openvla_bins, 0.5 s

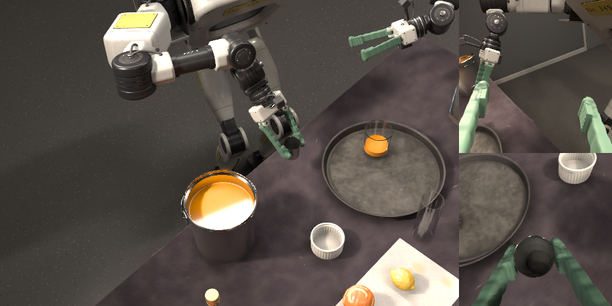R 178 -15 1893, 52 81 27, -71 58 -40, 41. L 383 -311 1987, -94 33 6, -9 -42 90, 124. Camera 1585, -7 -62 -78

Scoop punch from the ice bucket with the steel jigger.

84 123 45 130 135 138 73 128 128 128 128 128 128 255
